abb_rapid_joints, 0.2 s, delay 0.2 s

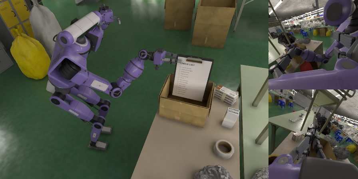R joints 71 -6 -13 98 -56 -64 25, 769 17 325, 97 -25 0, -25 -94 24, 3. L joints 6 56 86 143 -30 65 -15, 273 210 490, 41 -91 -7, -91 -41 4, 128. Torso joints 357. Camera 673 -983 1017, -16 70 -69, 99 15 -7
T_ROB_R: MoveAbsJ [70.9,-5.6,-12.9,97.7,-56.2,-63.6,25.2], vmax, fine, tool0;
T_ROB_R: g_MoveTo 3.4;
T_ROB_L: MoveAbsJ [6.0,56.0,85.9,143.4,-30.1,64.7,-15.3], vmax, fine, tool0;
T_ROB_L: g_MoveTo 128.0;
Set_torso [357.5];

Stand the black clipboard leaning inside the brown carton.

T_ROB_R: MoveAbsJ [66.9,-6.1,-14.1,95.1,-60.4,-60.0,34.9], vmax, fine, tool0;
T_ROB_R: g_MoveTo 0.5;
T_ROB_L: MoveAbsJ [6.0,55.9,85.9,143.4,-30.1,64.8,-15.3], vmax, fine, tool0;
